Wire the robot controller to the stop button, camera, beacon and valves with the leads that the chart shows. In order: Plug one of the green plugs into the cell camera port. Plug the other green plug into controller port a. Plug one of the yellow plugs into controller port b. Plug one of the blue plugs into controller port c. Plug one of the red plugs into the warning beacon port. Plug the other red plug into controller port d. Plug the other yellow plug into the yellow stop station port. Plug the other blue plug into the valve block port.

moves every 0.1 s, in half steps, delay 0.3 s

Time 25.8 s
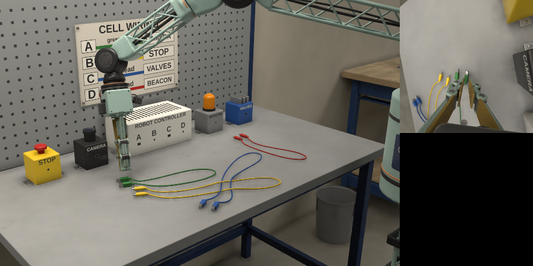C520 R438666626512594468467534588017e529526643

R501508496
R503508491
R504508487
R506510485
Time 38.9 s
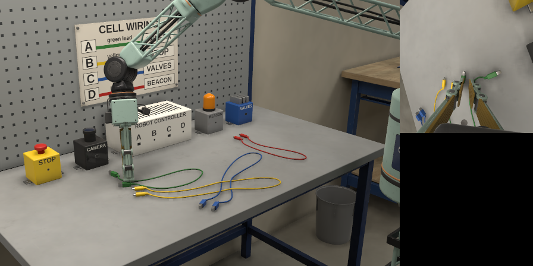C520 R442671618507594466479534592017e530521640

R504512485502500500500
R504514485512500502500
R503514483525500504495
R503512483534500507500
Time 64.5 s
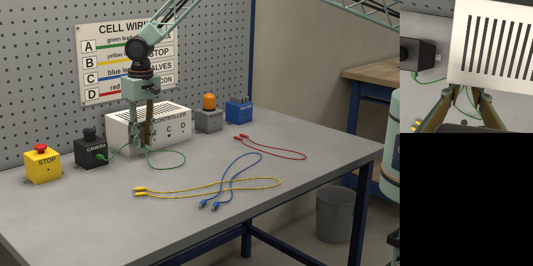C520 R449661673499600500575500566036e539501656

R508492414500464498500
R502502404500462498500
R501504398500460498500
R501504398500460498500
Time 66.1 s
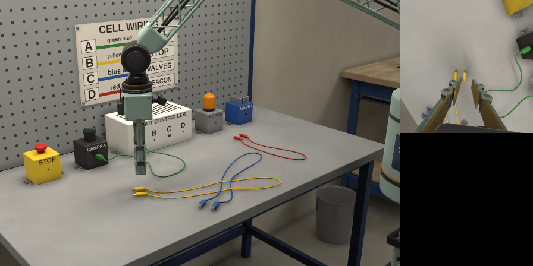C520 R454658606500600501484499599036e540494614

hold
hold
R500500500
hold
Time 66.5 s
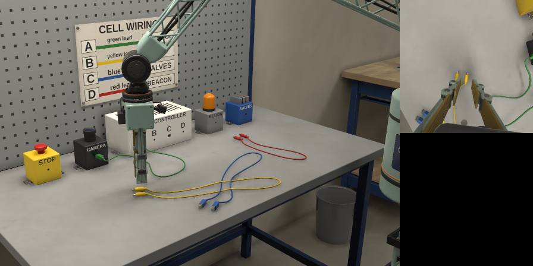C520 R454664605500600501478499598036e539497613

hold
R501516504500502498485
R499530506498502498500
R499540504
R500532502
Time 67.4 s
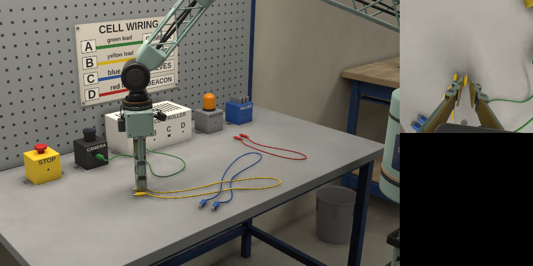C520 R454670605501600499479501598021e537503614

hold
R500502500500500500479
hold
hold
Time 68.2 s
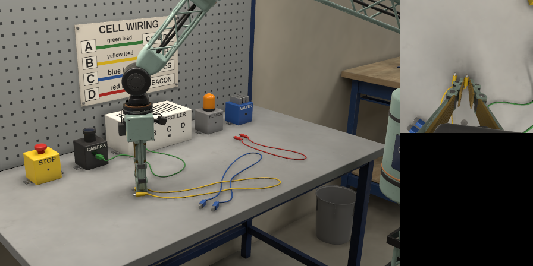C520 R454673606500600499479501598012e536504614

hold
R500478500500502500500
R500456500500504500500
R500430502500514500500
R503426506500524498500
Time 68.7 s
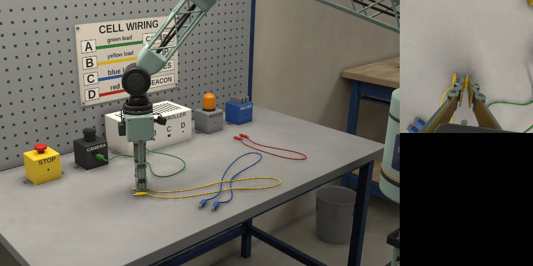C520 R454673605500600499479501598011e536504614

R507434519500528498500
R510454537500528498500
R516480562500530498500
R524494583500532498500
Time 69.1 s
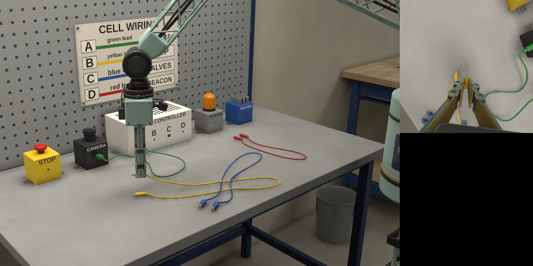C520 R454659606499600499491501600011e540495614

R530502596500534498500
R531504602502536498500
R532504604502536498500
R532502604502538498500
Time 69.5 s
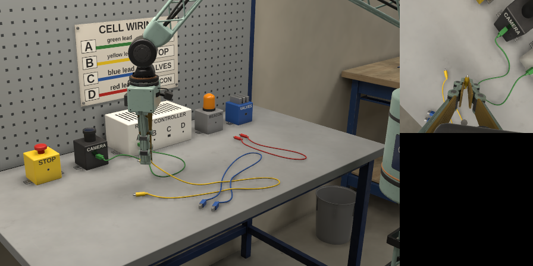C520 R458655620499600499514501599011e543488622

R532502604502538498500
R532504604502536498500
R532504604504536497500
R529506603504536497500
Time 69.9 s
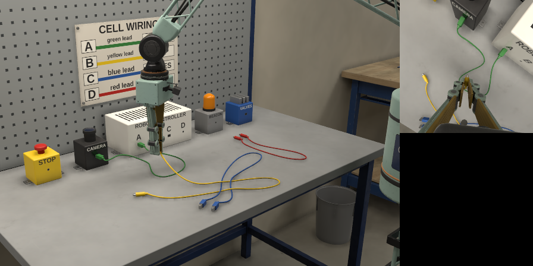C520 R464655642500600498540502592011e545485636

R520512598502534500500
R509520588502530500500
R497524567502524500500
R487526545504516499500
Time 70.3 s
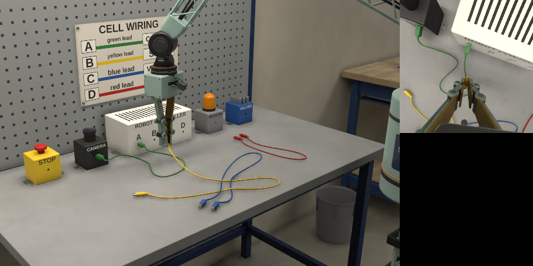C520 R471657664500600499563501578011e547483650

R487522529504508499500
R489516518502504502500
R493510509502502502500
R495506505502502502500
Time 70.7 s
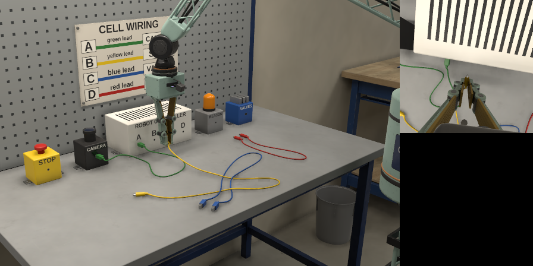C520 R469662677501600499574500567011e546488660

R494504503
R496504503
hold
R500502502500502502500
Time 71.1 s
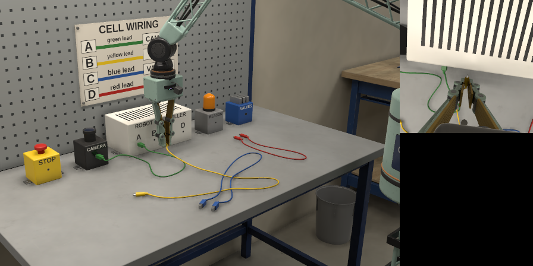C520 R468664679501600500575500566011e545492661

hold
hold
hold
R487496508
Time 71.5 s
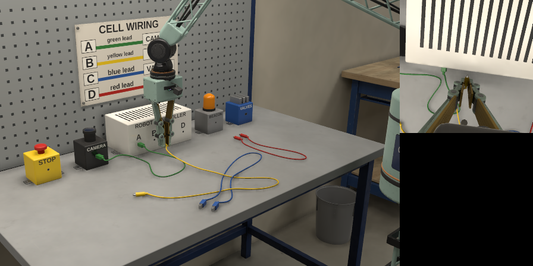C520 R468664679500600500576500565011e545492661

R475494520
R474496525498500498500
R479502522
R483502519
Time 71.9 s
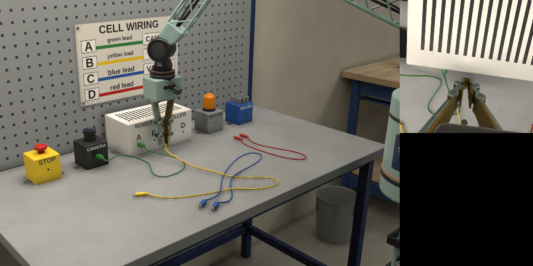C520 R466664680500600500576500565011e545492661

R487500518
R487500518
R485500519
R487500516
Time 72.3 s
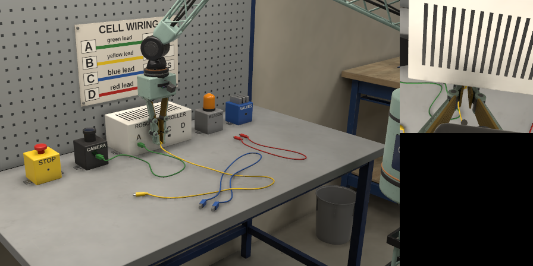C520 R462664684501600499576500565011e543497664

R491500510
R497500505
R502500498
hold
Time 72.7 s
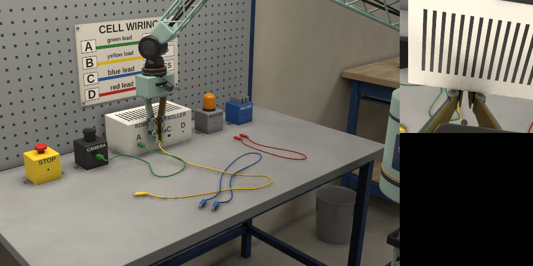C520 R461663686502600498576500565011e543499666

R502500500
hold
hold
R502500500502500500517
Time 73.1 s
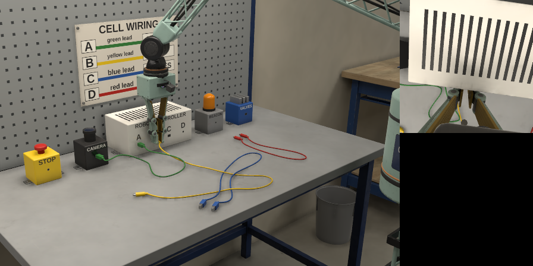C520 R461664686500600499576500565011e543497665

hold
R502500500500500500500
hold
hold
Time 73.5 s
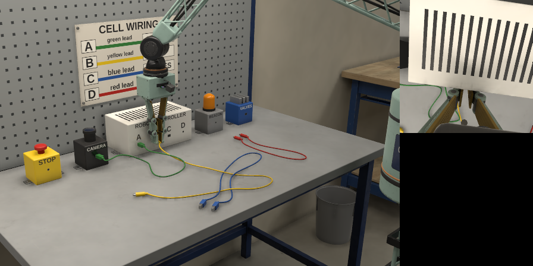C520 R461664686501600500576500565015e543497665

hold
R502488500
R504470497
R508452488
R516446473
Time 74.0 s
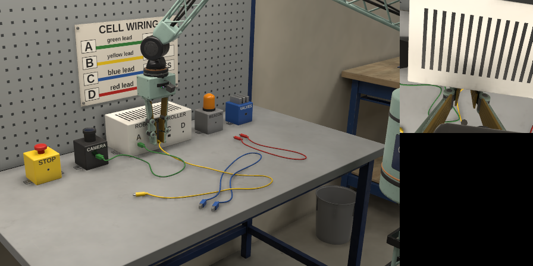C520 R461664686500600500576500565028e543497665

R512454462
R490468455
R463486447
R439498437
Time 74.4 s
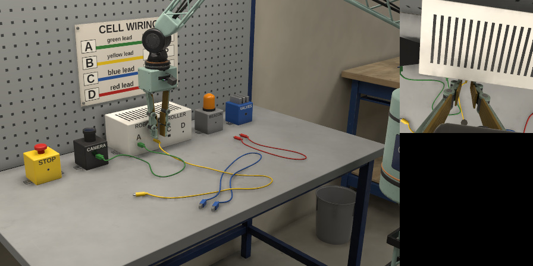C520 R463655683500600500576501565028e546489663

R424500432
R419502426
R419502426
R419502426
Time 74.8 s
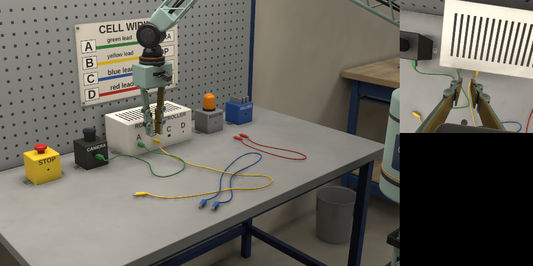C520 R457651672500600500576500565028e545489655

R419502426
R419504426
R420506434
R425512450
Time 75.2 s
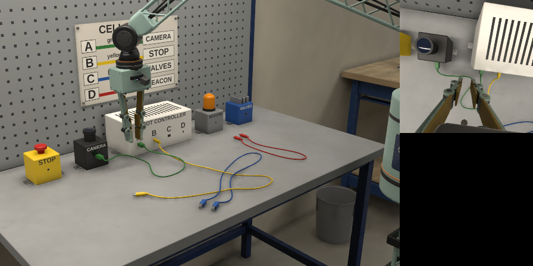C520 R440651657502600500576499565028e537502645

R437520472
R451528496
R465530510
R478522514
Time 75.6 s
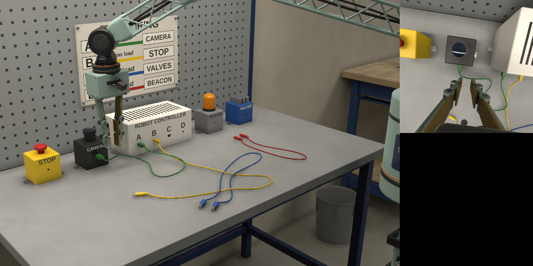C520 R424651643502600500576498565028e530519637

R488512512
R493508509
R495504505
hold
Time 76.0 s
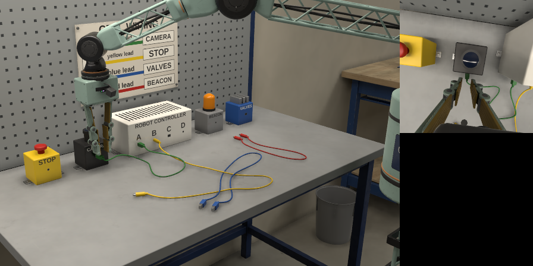C520 R417656643502600500576499565028e527533637

hold
hold
hold
R497514505
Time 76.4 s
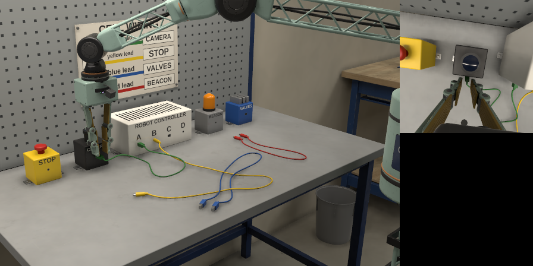C520 R416657644501600499576500565028e527535638

R493528507
R495534507
R498524502
R500512500
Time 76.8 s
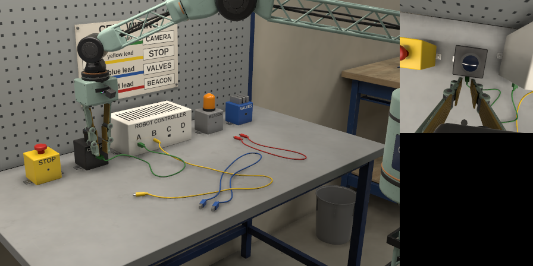C520 R416658644500600500576500565028e527535638

R498506500
hold
R500500500
R500500500500500500472
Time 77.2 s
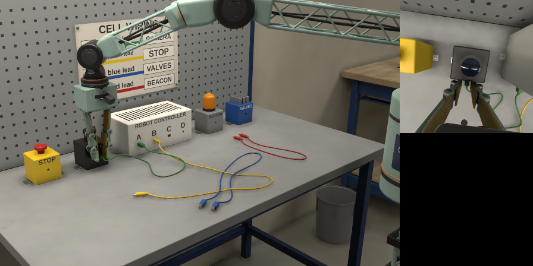C520 R415663645501600499576500565028e526540638

hold
hold
hold
hold
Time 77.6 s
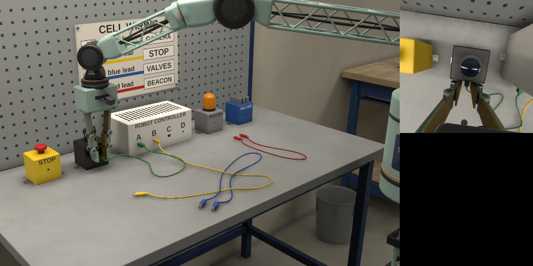C520 R415663645500600500576500565028e526540639

hold
hold
hold
hold
hold
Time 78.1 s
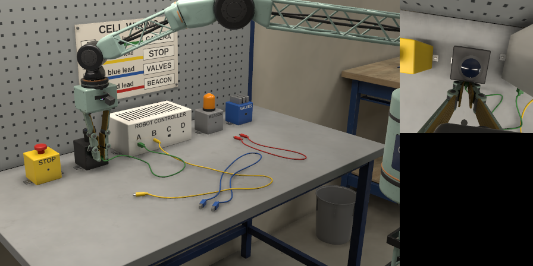C520 R415664645500600499576500565014e526541639

R502500500
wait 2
R497500507
R494500511
R492500513
R493500509
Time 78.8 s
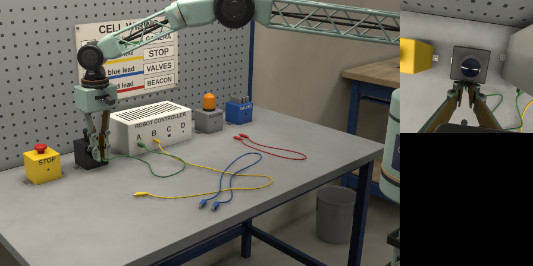C520 R415664645500600500576500566014e526540638

R498500502
R504500497
R504500497
hold
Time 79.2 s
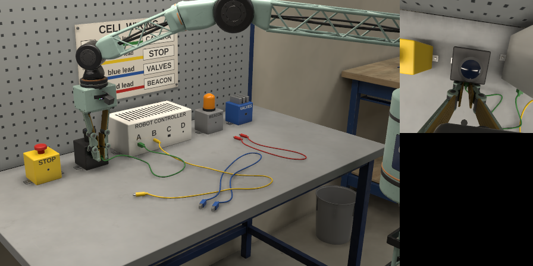C520 R414663646501600499576500565014e526543639

hold
R504500501500502500514
hold
hold
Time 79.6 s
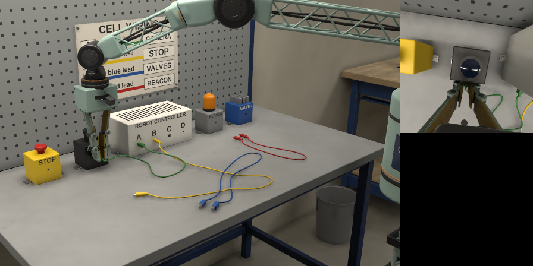C520 R415664646500600499575500566014e526540639

hold
hold
hold
hold
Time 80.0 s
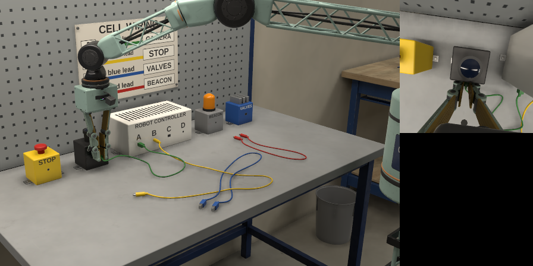C520 R415664646500600499576501565014e526539639

hold
hold
hold
R500488498500498500508
R501470496500496500500
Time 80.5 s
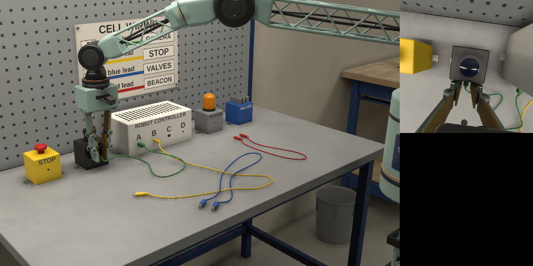C520 R415663646500600499576501565028e526539639

R507454491500490500500
R515454483498482502500
R526460473496472503500
R537466465494466503500
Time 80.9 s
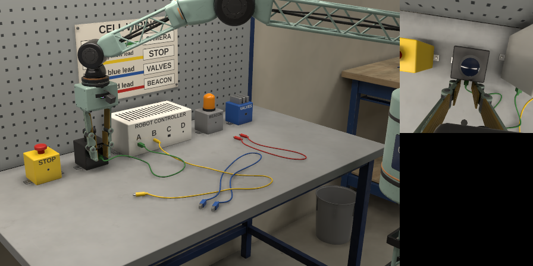C520 R415661645500600499575501566036e526537639

R544478460494464503500
R552490459494462503500
R556496458494462501500
R556500456494462499500
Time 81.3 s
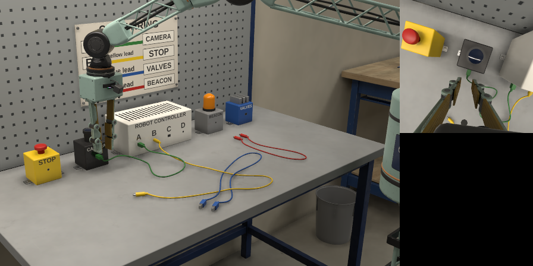C520 R420653640498600497562504579036e530520637

R556500456492462499500
R556502456492462499500
R558502460492462499500
R556502458491462497500
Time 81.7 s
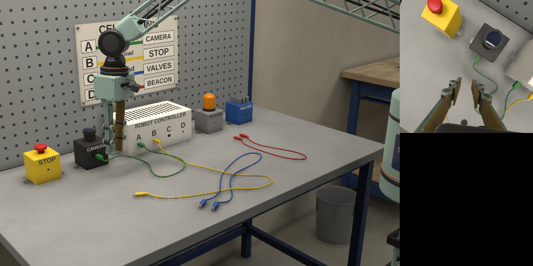C520 R431651632496600493538508592036e535505634

R556502458491462497500
R556502458493462497500
R558502456493462497500
R558502456491460495500
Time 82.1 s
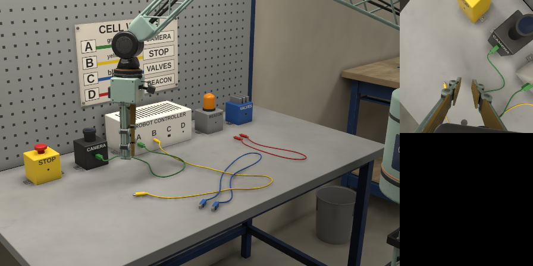C520 R444652623497599487510513599036e539496631

R556502458491460495500
R556502460493462495500
R558502458493462493500
R556504456493462493500
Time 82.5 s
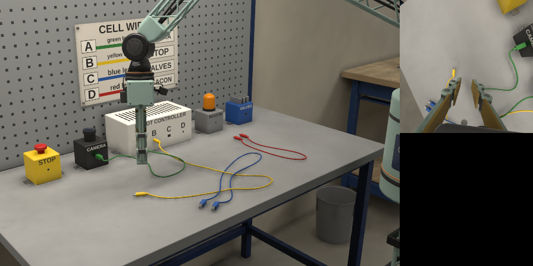C520 R456653614502599483482517597036e542490628

R556502456493462493500
R558502456493462493500
R558502458493462493500
R556502460495462493500
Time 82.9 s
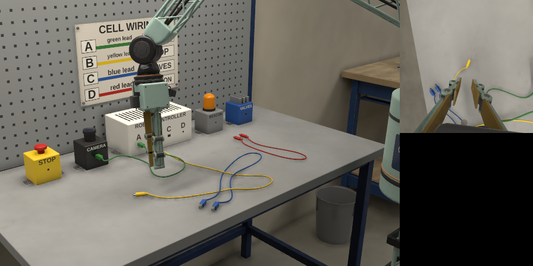C520 R468653605509598480457522587036e543487624

R556502458495460493500
R556502458495460493500
R556508458495462493500
R554514461497464492500
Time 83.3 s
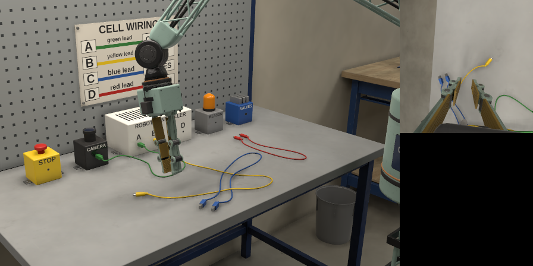C520 R480654597517596480435526571036e545485619

R547522468497468492500
R537530478497474492500
R526530486497482494500
R515526491499488496500
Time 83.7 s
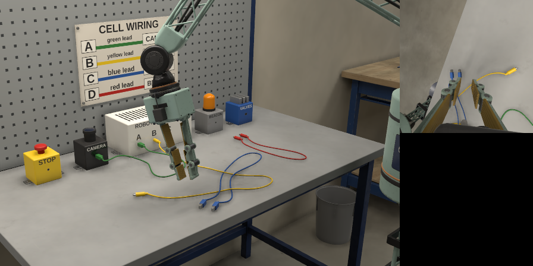C520 R491655588526595483419530550036e546484611

R509520494500492498500
R506514497
R504510499500498500500
R504506499500498500500
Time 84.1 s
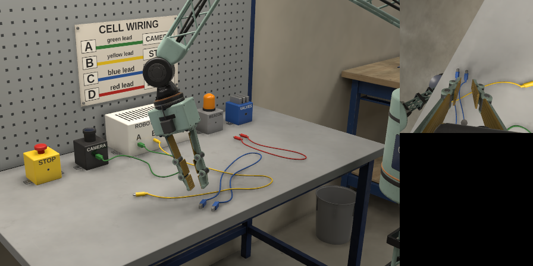C520 R497661585531594486413534537036e544489607

hold
R500502500
hold
R500502500
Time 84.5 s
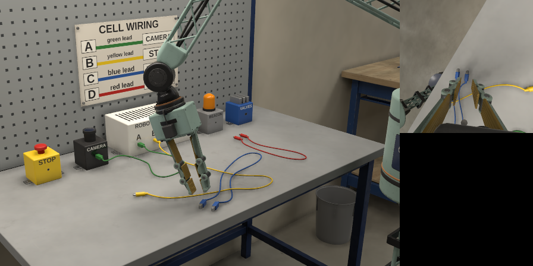C520 R498663584532594487413534535036e543491606

hold
hold
hold
R504512497500498500482
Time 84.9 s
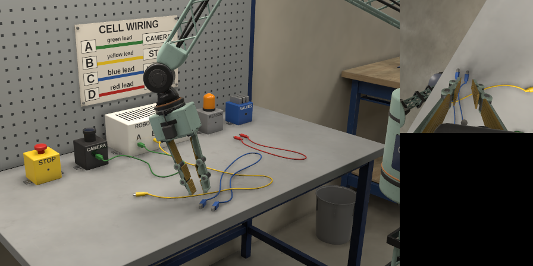C520 R498664584532594487413534534036e543491606

R506526497
R506534497
R506528497
R504522497
R502518500
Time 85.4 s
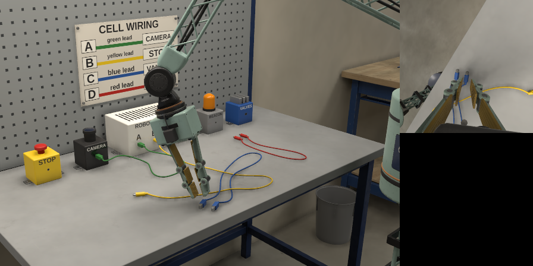C520 R499667584532594488412535534020e542493605

R504508499
R510504496
R515506495
R515508495
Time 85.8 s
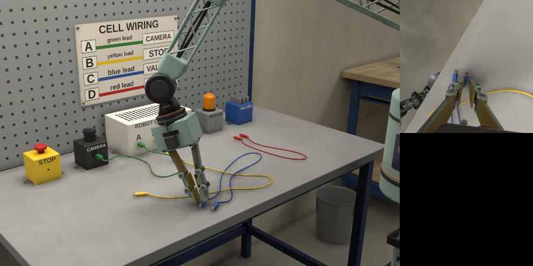C520 R500671583532594487412535534018e541496605

R513508496
R512510496502500502500
R512508496506500513500
R513506494510500523495
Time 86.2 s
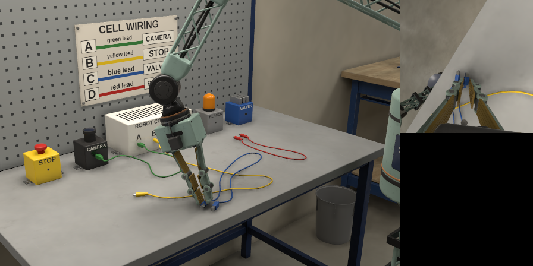C520 R503671582532594487412535534018e541495604

R513506494511500529500
R508506497513500530500
R508504499513500528500
R508502497513500526493
